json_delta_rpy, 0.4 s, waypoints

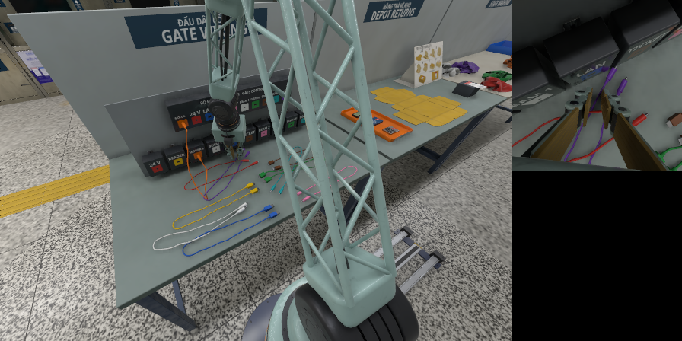R 732 -95 28, 28 -18 -94, -55 -84 0, 20. Base. Head -29 44. Camera 52 170 631, 62 -35 -70, -48 -88 0

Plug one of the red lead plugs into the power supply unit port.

{"arm": {"position": {"x": 0.4, "y": -0.3, "z": -0.1}, "rotation": {"roll": -0.2, "pitch": -0.6, "yaw": 0.0}, "grip": 0.00}, "base": {"forward": -0.1, "left": 0.2, "turn_left": 0.0}, "head": {"pan": -0.4, "tilt": -0.1}}
